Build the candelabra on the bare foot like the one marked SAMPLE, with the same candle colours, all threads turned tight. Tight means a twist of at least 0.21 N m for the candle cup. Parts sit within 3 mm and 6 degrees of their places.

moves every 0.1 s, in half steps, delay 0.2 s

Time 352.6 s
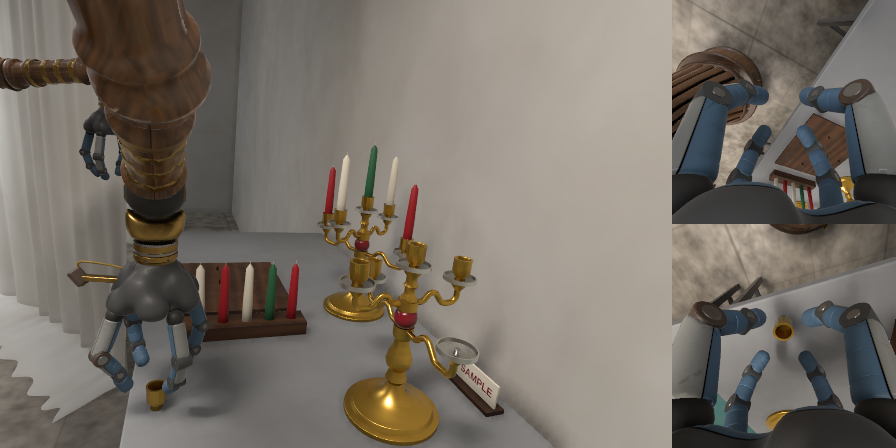C514 R438600389500600500567500575068t500456679i544500679m500544679r457500679e461472306 L341553548500600500496500600059t500540679i539500679m500461679r461500679e237494546

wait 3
R500518498t500507499i495500500m500495500r506500499
R502536498t500512499i489500500m500489500r512500499
R502540500t500502500i499500500m500499500r502500500
R500534500t500504499i494500498m500494498r506500498
R498520498t500502500i498500500m500498500r502500500
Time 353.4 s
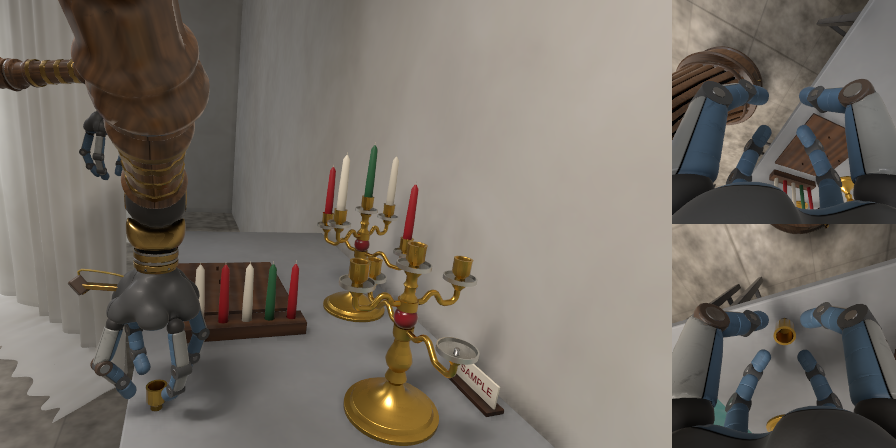C514 R438605389500600500567500575057t500463679i539500679m500539679r462500679e461475306 L341553548500600500496500600059t500540679i539500679m500461679r461500679e237494546

Rt500504500i496500500m500496500r504500500
Rt500503501i497500501m500497501
Rt500501500i498500500m500498500
Rt500501500
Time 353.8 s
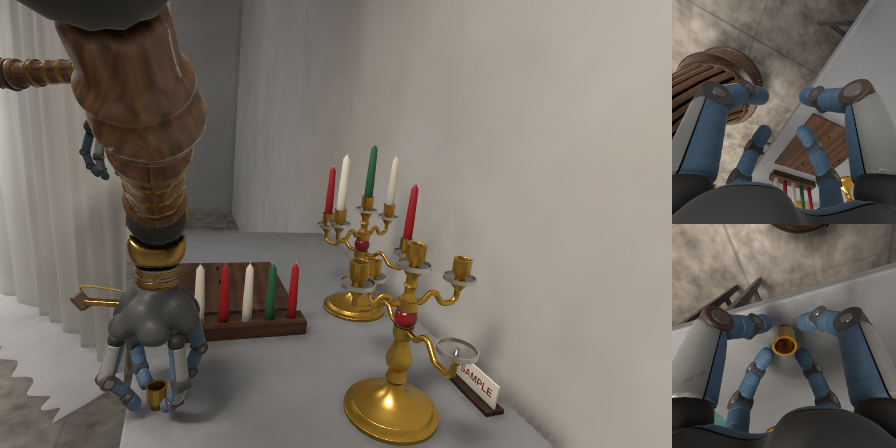C514 R438610389500600500567500575049t500466678i535500678m500535678r466500678e460479307 L341553548500600500496500600059t500540679i539500679m500461679r461500679e237494546

Rt500505500i495500500m500495500r504500500
R500498500500498500500m500496500
Rt500505500m500496500r504500500
Rt500505500i495500500m500495500r504500500
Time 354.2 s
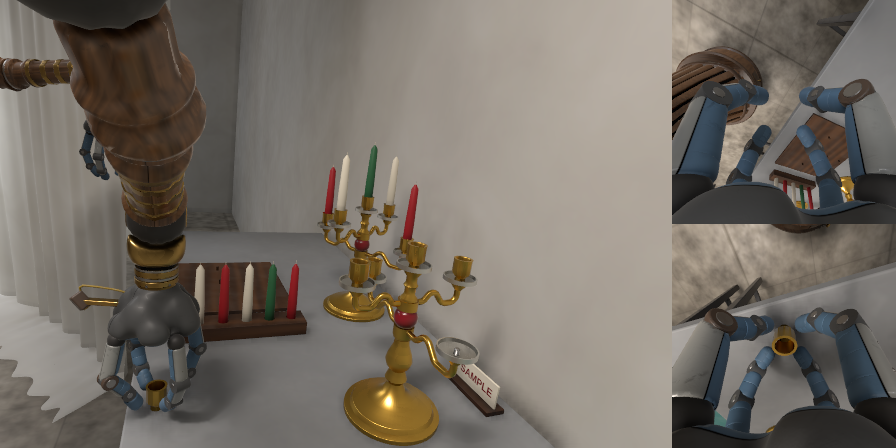C514 R438610389500600500566500575041t500471679i531500679m500531679r469500678e460479307 L341553548500600500496500600059t500540679i539500679m500461679r461500679e237494546

R498500498t500505500i495500500r504500500
Rt500505500i495500500m500495500r504500500
Rt500505500i495500500m500495500r504500500
Rt500505500i495500500m500495500r504500500
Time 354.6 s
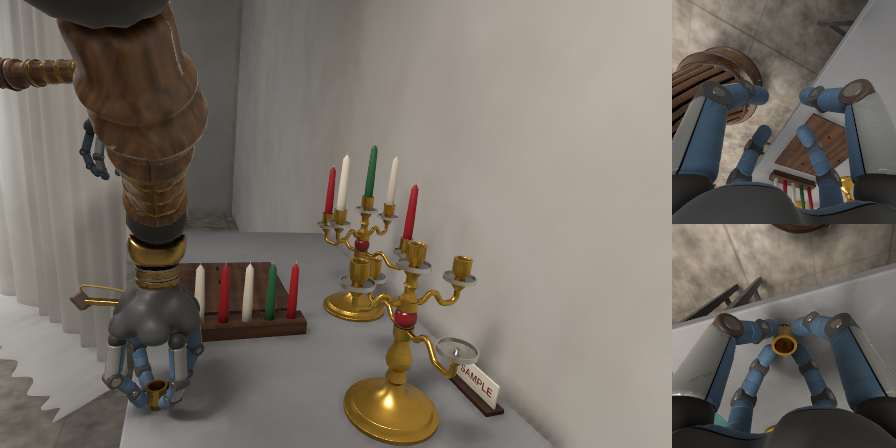C514 R438610389500600500566500575030t500477679i526500679m500526679r473500678e460478307 L341553548500600500496500600059t500540679i539500679m500461679r461500679e237494546

Rt500500499i499500500m500500499r504500501
Rt500499499m500500499r505500500
Rt500506498i493500497m500492497r504500498
R500496498500502500500t500510496i488500494m500487495r509500494
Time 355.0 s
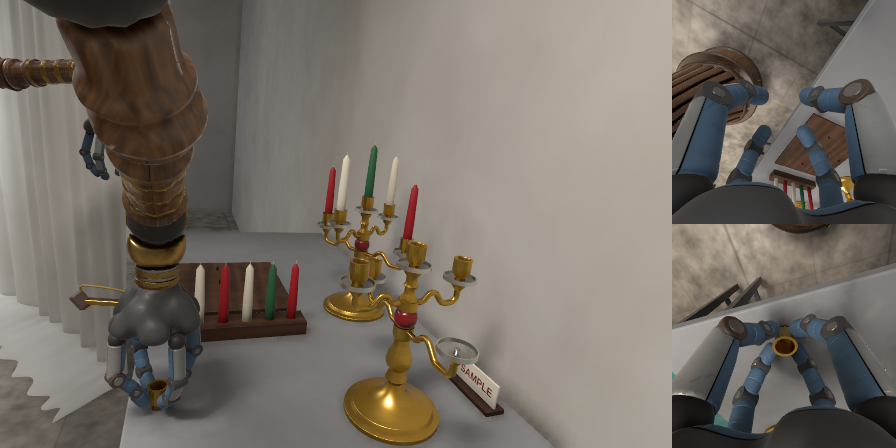C514 R438609389500600500566500575028t500478679i523500680m500525679r477500680e460478307 L341553548500600500496500600059t500540679i539500679m500461679r461500679e237494546

R500480498500500500500t500510496i487500494m500487495
R505464497500494500500r509500495
R524454490500484500500e503456487
R545452481500472500500m501487494r510500495e499444480
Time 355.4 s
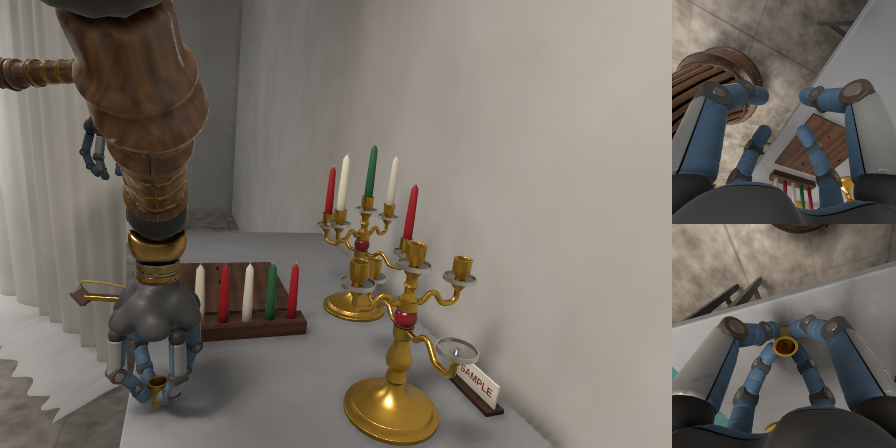C514 R439607389500600500566500576024t500480679i522500679m500524679r478500678e460477307 L341553548500600500496500600059t500540679i539500679m500461679r461500679e237494546

R564454473500466500500t500510495i486499493m501485493r511500494e497438476
R575456470500464500500t500511495i485499492m501484492r513500493e505424487
R579456470500464500500i484499492m501483492e504424489
R581454469500464500500t500511494m501483491e500426490
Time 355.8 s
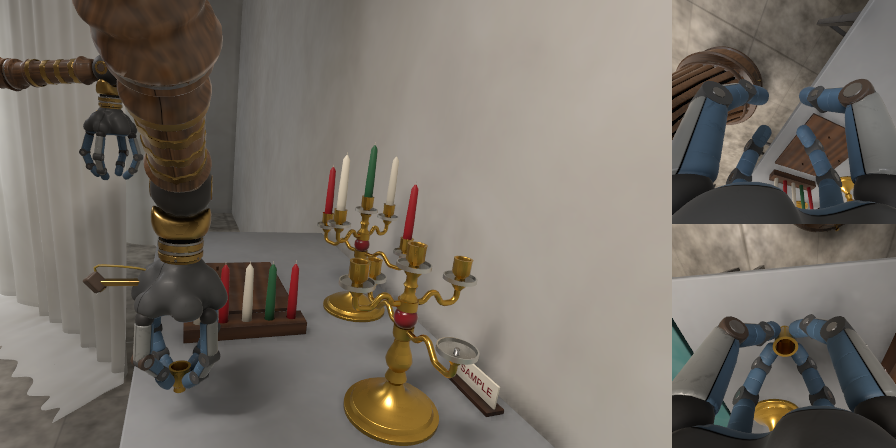C514 R450597384500600500548500588024t500480679i522500679m500524679r478500678e460465303 L341553548500600500496500600059t500540679i539500679m500461679r461500679e237494546

R583452467500464500500e501426496
R583452469500464500500e494438491
R585454470500464500500e495446495
R583454469500464500500e502438508
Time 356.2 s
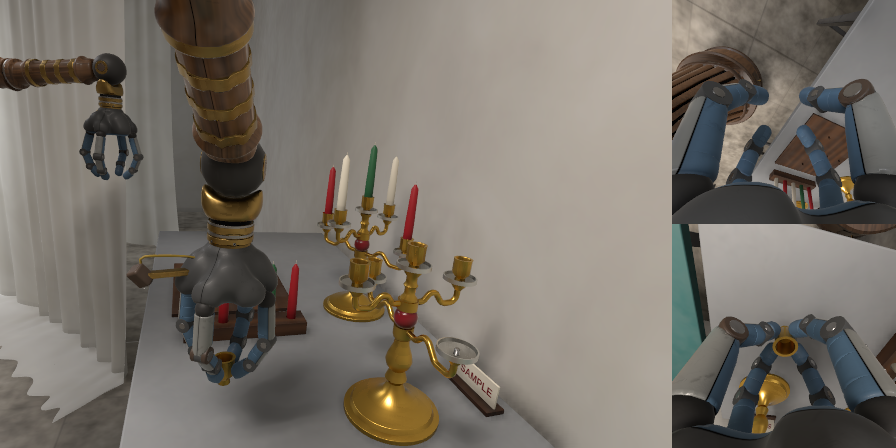C514 R469586377500600500521500598024t500480679i522500679m500524679r478500678e461448301 L341553548500600500496500600059t500540679i539500679m500461679r461500679e237494546

R584450471500464498500e506434517
R584450473500464498500
R584448475500466498500
R585446476500466500500
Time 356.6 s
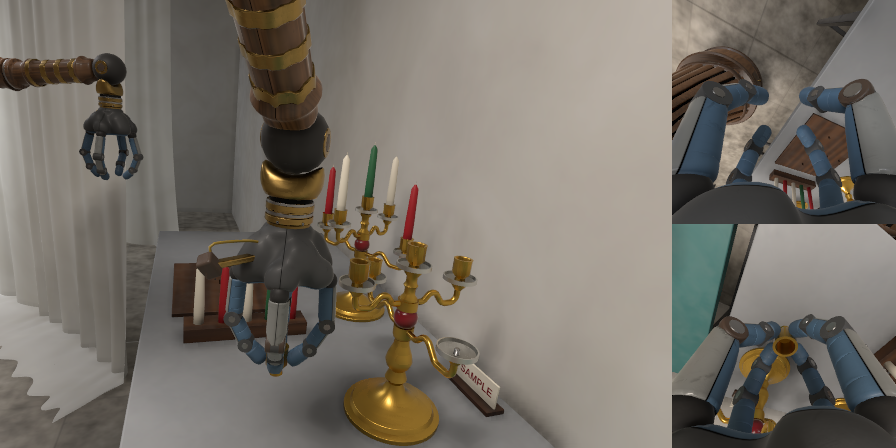C514 R488576371500600500494500600024t500480679i522500679m500524679r478500678e460434301 L341553548500600500496500600059t500540679i539500679m500461679r461500679e237494546

R586448480500464500500
R589452486500464498500e507490513
R593458495500464498500e518502523
R596464507500464500500e522514526
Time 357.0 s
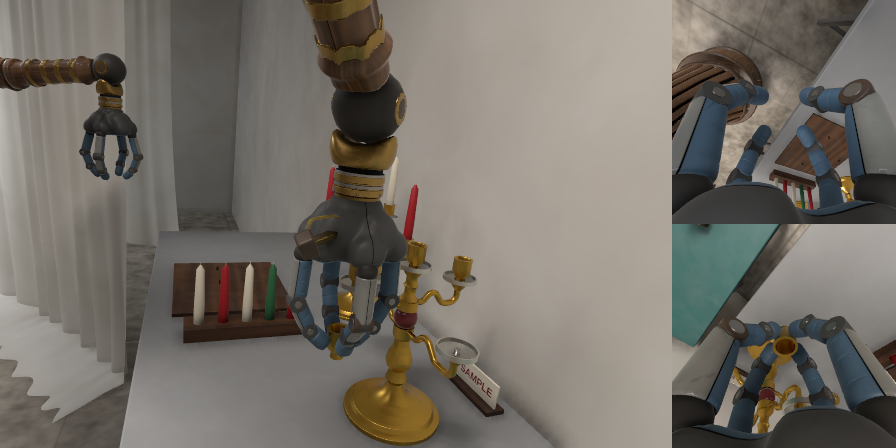C514 R507565366500600500467500594024t500480679i522500679m500524679r478500678e460426303 L341553547500600500496500600059t500540679i539500679m500461679r461500679e237494546

R595470511500466500500e528522533
R595474513500466498500e531526538
R588480515499464496500e532530540
R575490514500466498500e530532540
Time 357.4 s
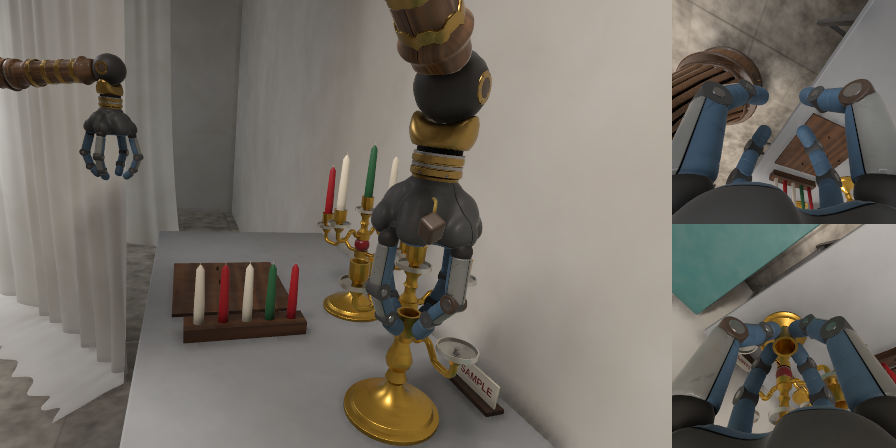C514 R529557367499600500443499582024t500480679i522500679m500524679r478500678e464429308 L341553548500600500496500600059t500540679i539500679m500461679r461500679e237494546

R549504509500476498500
R524514505500486498500
R508510500
R500502500500498498500
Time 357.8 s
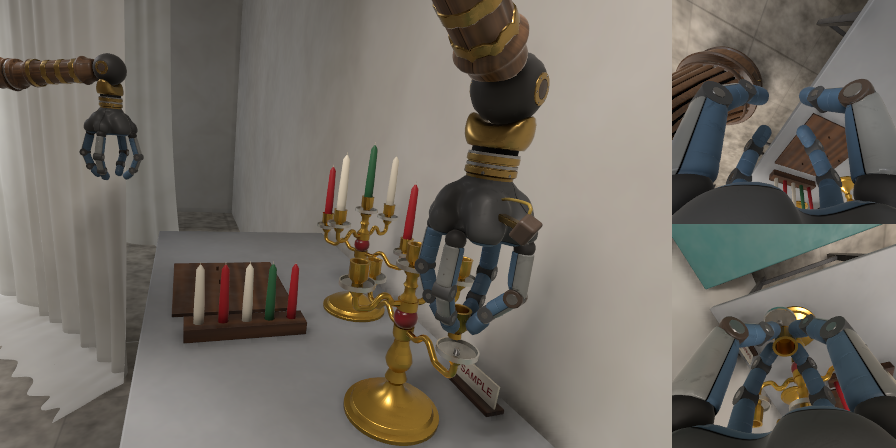C514 R544557370499600500427499568024t500480679i522500679m500523679r478500678e470435315 L341553548500600500496500600059t500540679i539500679m500461679r461500679e237494546

hold
R496496501500500498500
hold
R498498498
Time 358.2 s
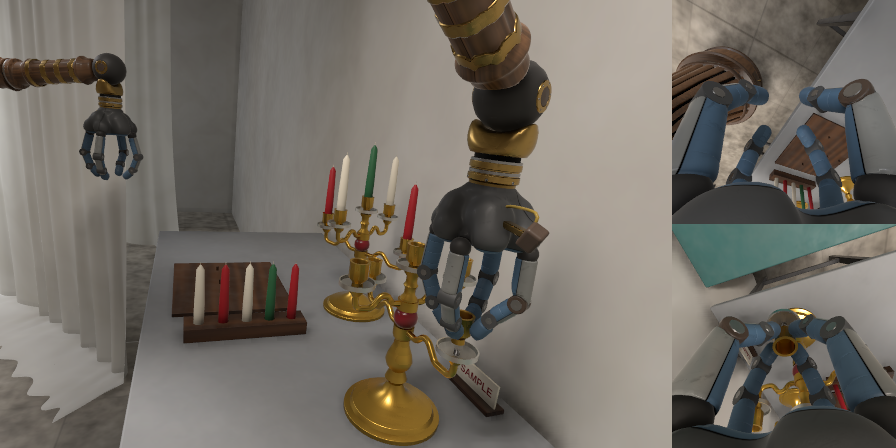C514 R545558370500600500425500567024t500480679i522500679m500524679r478500678e471437316 L341553547500600500496500600059t500540679i539500679m500461679r461500679e237494546

R498504498500500502500
R500510498
R500512500500500502500
R498510500
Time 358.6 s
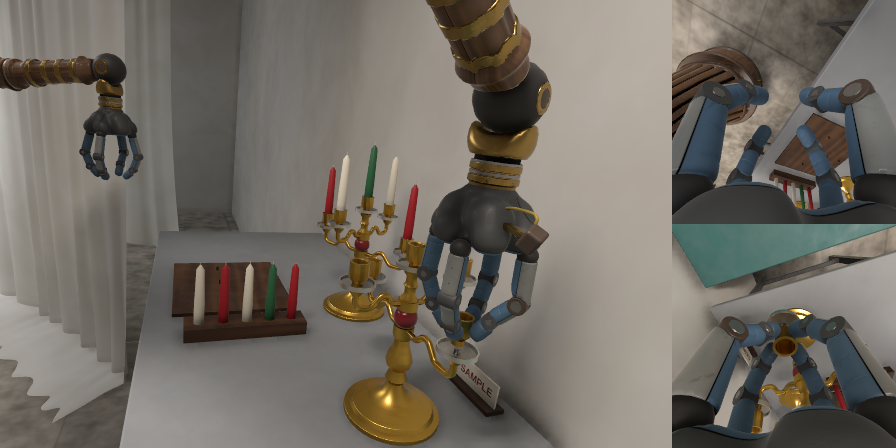C514 R545559369499600500425499567024t500480679i522500679m500524679r478500678e471438316 L341553547500600500496500600059t500540679i539500679m500461679r461500679e237494546

Rt500511495i484501492m502484492r513499493
hold
hold
hold
hold
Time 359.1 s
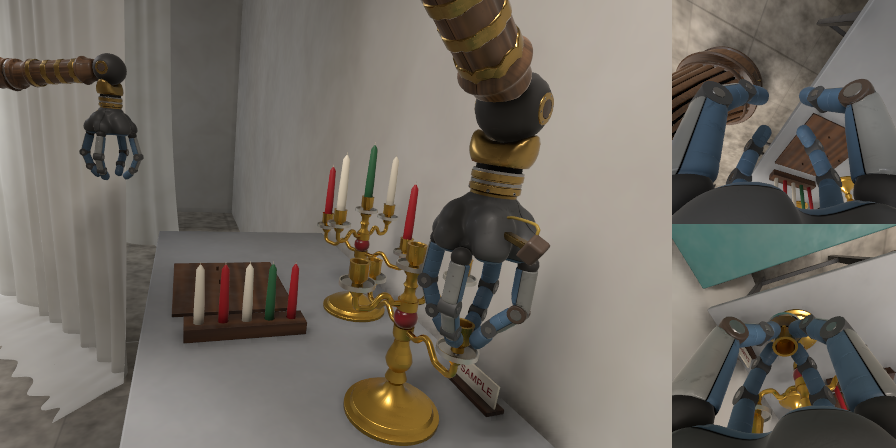C514 R545561369498600500425499567024t500480679i522500679m500524679r478500678e471440317 L341553547500600500496500600059t500540679i539500679m500461679r461500679e237494546

hold
R496496501
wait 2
R496496501500540500500e504492509
R496496501500580500500
R496496501498592500500e508488517
R496496501498594500500
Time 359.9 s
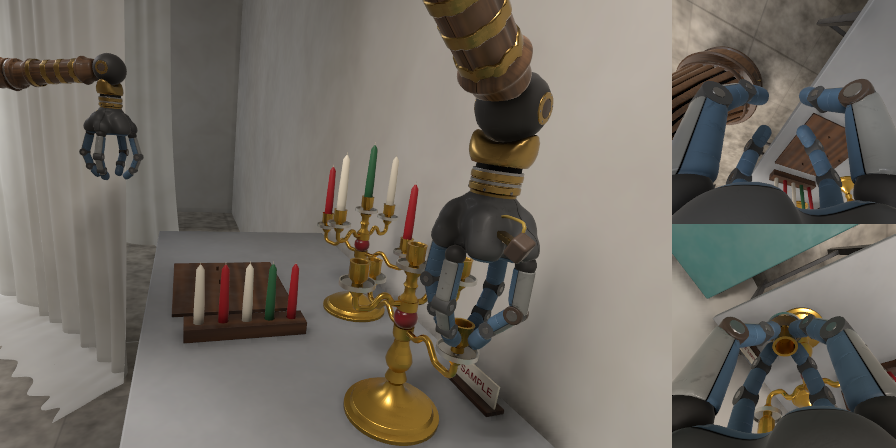C514 R545561369498600500441499581024t500480679i522500679m500523679r478500678e471439317 L341553547500600500496500600059t500540679i539500679m500461679r461500679e237494546

R496496501498594498500e506484515
R496496501500594498500
R496496501500594500500e508486519
R498496500500594500500
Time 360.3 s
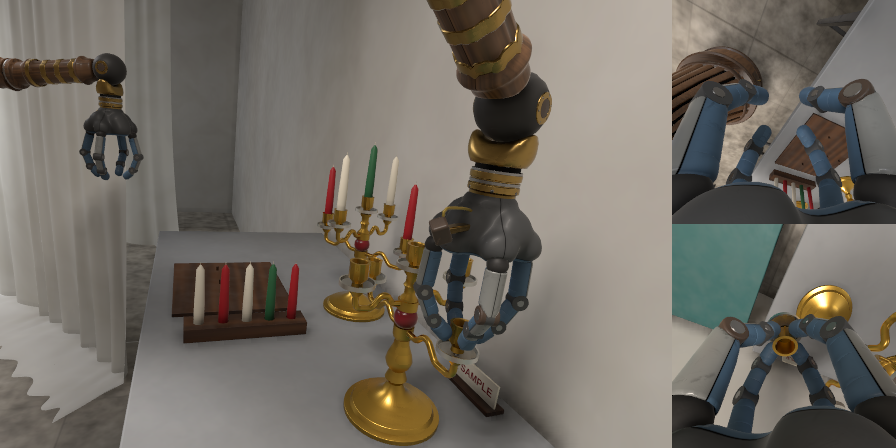C514 R545561369499600499509501600024t500480680i522500679m501523679r478500678e472436320 L341553547500600500496500600059t500540679i539500679m500461679r461500679e237494546

R498498502498594500500e507482523
R498496502498596500500
R498496500498596498500e509486523
R500498500500598498500e510484524
